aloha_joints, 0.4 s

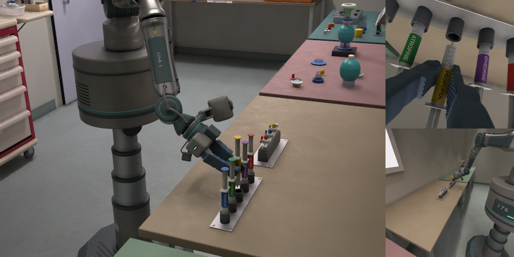R joints 108 71 79 -75 -39 37, -64 -764 97, 41 -70 -58, 87 50 1, 15. Torso joints 347. Base. Camera -852 -1639 720, 54 74 -39, 80 -60 -3
[1.893, 1.236, 1.379, -1.301, -0.689, 0.649, 0.17, 0.347, 0.000, 0.000, 0.000]

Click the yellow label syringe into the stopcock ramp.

[1.911, 1.111, 1.604, -1.220, -0.731, 0.512, 0.09, 0.347, 0.000, 0.000, 0.000]
